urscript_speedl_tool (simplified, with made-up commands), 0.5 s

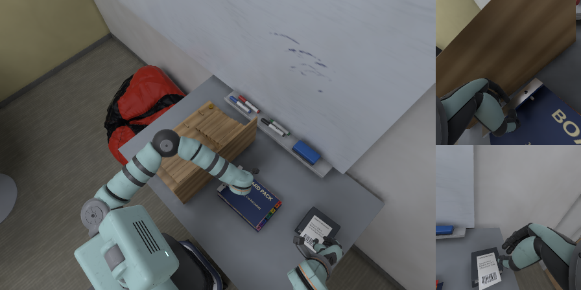R 242 838 95, -4 87 50, 100 0 7, 13, tips 12 26 104, 18 52 105, 3 52 105. L -29 1055 370, 11 99 1, 73 -8 -68, 8, tips 15 -24 90, 15 -53 92, 5 -37 53. Base. Camera 1872, -7 89 45, 100 8 0

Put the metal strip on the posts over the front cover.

right: speedl(in_tool([0.000, 0.000, 0.000, 0.00, 0.00, 0.00]), a=5)
right: rq_move(214)
right: set_thumb([0.000, 0.000, 0.000])
right: set_index([0.000, 0.000, 0.000])
right: set_middle([0.000, 0.000, 0.000])
left: speedl(in_tool([0.000, -0.003, 0.005, 0.00, 0.00, 0.05]), a=5)
left: rq_move(255)
left: set_thumb([0.000, 0.000, 0.000])
left: set_index([0.000, 0.000, 0.000])
left: set_middle([0.000, 0.000, 0.000])
set_base([0.000, 0.000, 0.000])
